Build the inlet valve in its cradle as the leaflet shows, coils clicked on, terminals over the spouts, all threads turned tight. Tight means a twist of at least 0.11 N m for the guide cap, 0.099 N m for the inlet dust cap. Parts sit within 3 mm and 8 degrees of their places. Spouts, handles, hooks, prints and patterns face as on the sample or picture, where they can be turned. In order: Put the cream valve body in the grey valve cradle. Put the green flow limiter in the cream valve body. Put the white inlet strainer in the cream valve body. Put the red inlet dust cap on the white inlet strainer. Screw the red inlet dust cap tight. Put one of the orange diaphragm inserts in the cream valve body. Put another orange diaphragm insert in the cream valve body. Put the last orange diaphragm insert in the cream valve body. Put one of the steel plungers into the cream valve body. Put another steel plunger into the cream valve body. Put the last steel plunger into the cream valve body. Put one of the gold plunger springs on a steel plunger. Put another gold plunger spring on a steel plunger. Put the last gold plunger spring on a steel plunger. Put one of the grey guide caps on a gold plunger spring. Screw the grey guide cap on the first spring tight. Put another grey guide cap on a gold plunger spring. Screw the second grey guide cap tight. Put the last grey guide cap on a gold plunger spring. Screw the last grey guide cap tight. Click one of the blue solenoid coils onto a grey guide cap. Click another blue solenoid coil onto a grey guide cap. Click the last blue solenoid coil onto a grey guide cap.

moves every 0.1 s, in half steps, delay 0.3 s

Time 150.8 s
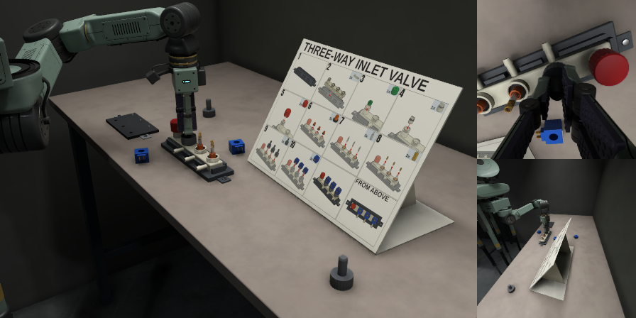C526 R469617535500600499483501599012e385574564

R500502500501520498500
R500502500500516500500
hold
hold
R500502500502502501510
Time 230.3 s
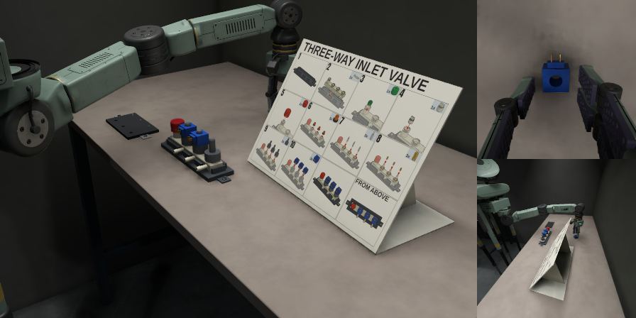C526 R530624581500600499413500549047e447575547

R500522500
R500528500
R500526500
R498518499
R500510500
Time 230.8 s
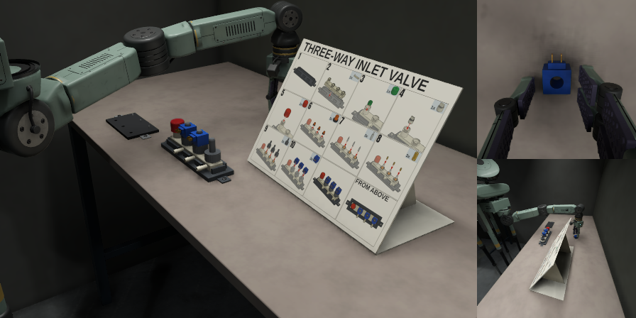C526 R530627581500600500413500549047e447577548

R500502500
hold
R500500500500500500474
hold
R500500500
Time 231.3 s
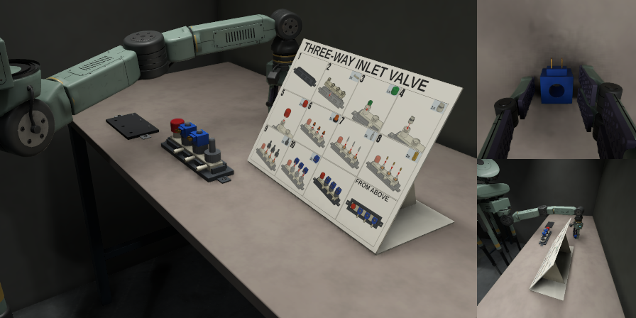C526 R530630581500600500413500549047e446578548

hold
hold
hold
hold
hold
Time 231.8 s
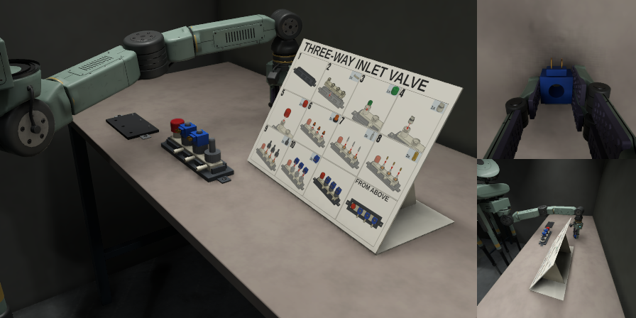C526 R530630581500600500413500549031e446578548

R500498500
R500488500
R499474497
R491462484500504500500
R480454469500506500500
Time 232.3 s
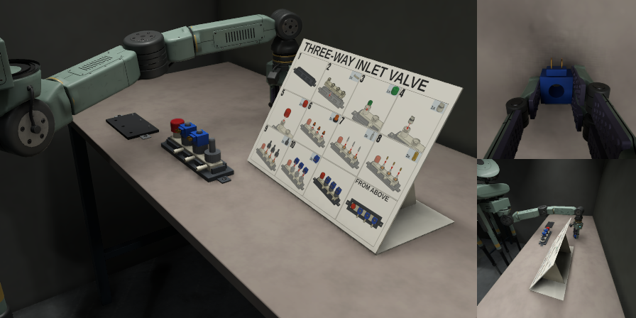C526 R530629581500600500413500549031e446577548

R462452447500510500500
R451450428500514500500
R444456417499518502500
R444460412497518501500
R445466413497518501500
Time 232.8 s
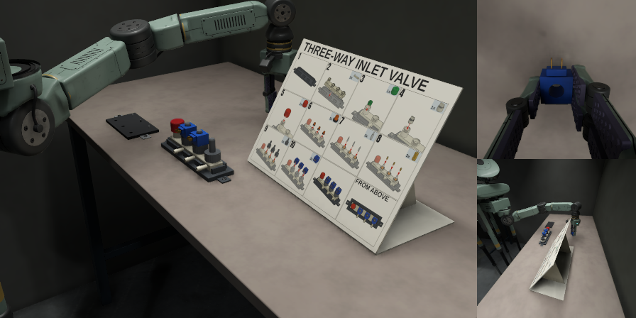C526 R523618571501600501416500555031e435570554

R443470414497518501500
R443472414497518501500e454474508
R441472409497518501500
R441474407497518503500
R442480411497518503500
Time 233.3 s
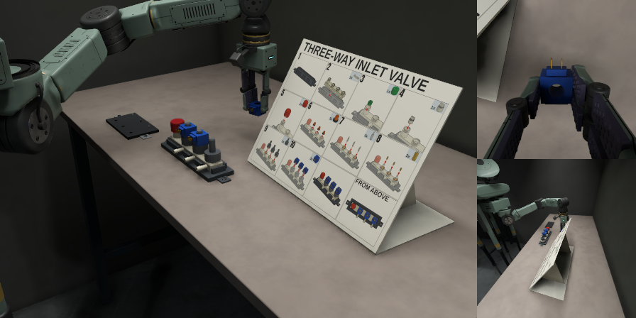C526 R508609548501600501427500568031e419564558

R442484411499518502500
R441486409499518502500
R445494413497518501500
R452504424497516501500
R466512449497510501500
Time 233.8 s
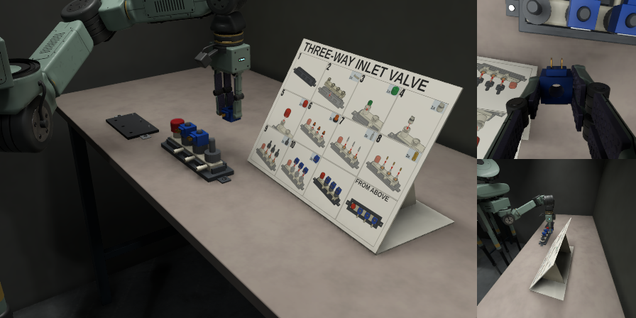C526 R492603523500600501439499579031e411559559

R484516470497506501500
R496512488
hold
R500500500
hold
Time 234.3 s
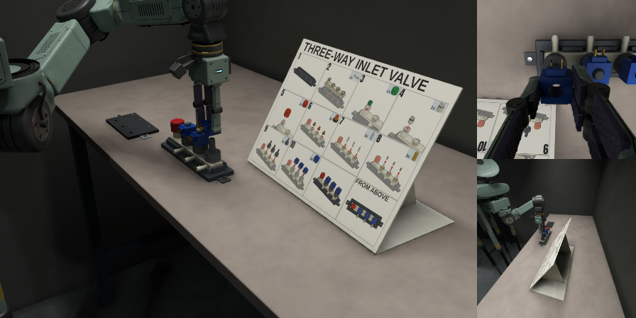C526 R484606511500600500446500584031e409560559

R500502500
R500508500
R502512501500498500500
R502514501
R500514500
R498520499
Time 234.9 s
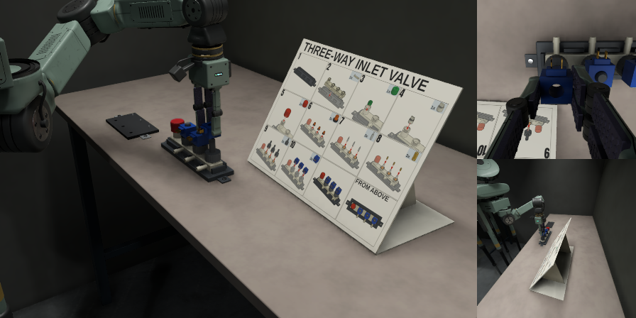C526 R484608511500600500445500584031e410561560

R500526500
R500532500
R500530500
R500526500
R500522500
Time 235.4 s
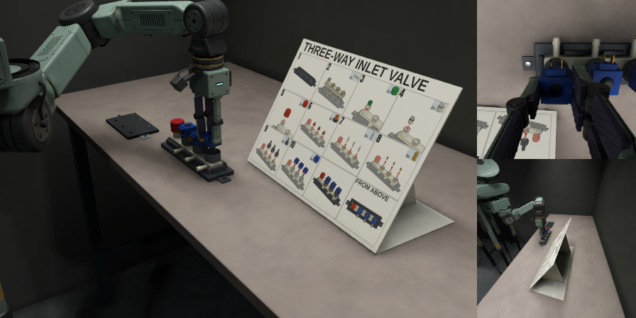C526 R484614511500600500445500584031e410563561

R500522500
R500528500
hold
R502524501
R502508501
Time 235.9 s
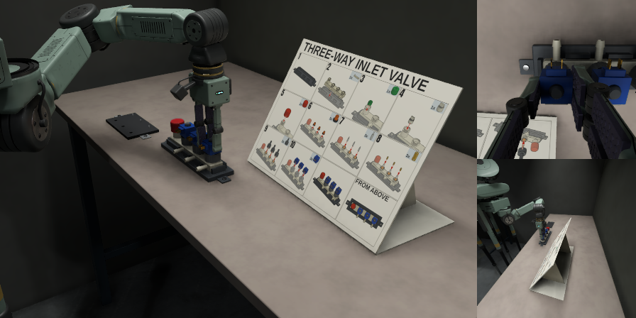C526 R484617511500600500445500584031e410565561

R500494500
R500490500
hold
hold
hold
R500502500
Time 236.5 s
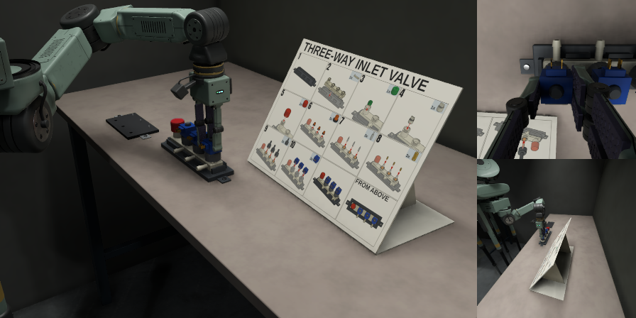C526 R484616511500600499445501584031e409565561

R500506500502500501510
R500504500502500501507
hold
hold
R500496500
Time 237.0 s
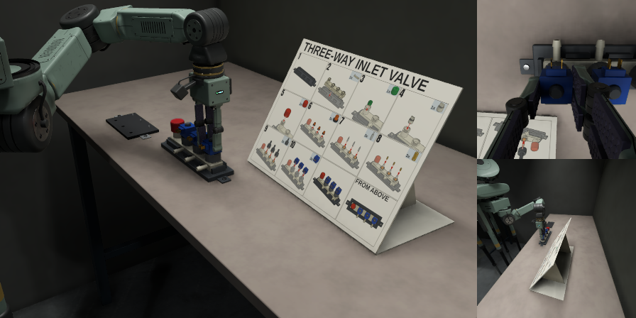C526 R484616511500600500445500584036e410565561

R500470500
R499442504500500500532e493468491
R493422519
R486414537
R481418550
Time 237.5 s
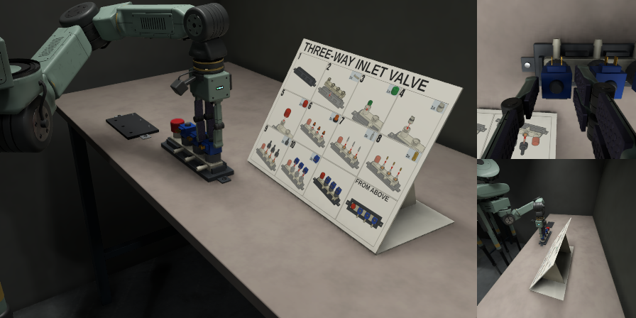C526 R484610511500600500445500584039e409561560

R479428556
R482454547
R488480532
R494496515
hold
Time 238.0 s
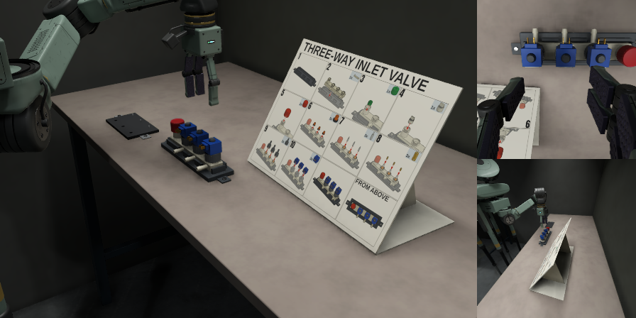C526 R480591523500600500445500584070e401556559

hold
hold
hold
hold
hold
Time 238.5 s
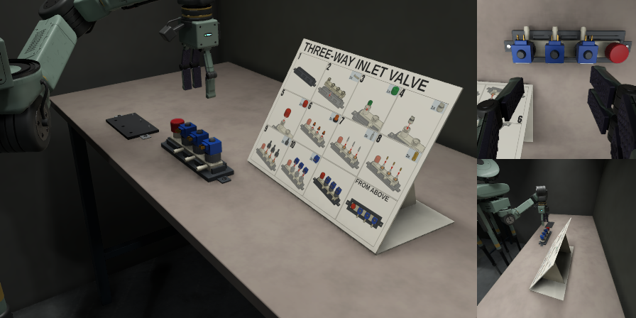C526 R479590525500600500445500584070e400556559

hold
hold
hold
hold
hold
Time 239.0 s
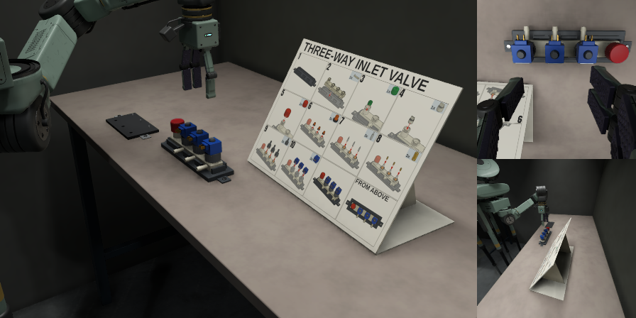C526 R479590525500600500445500584070e400556559

done
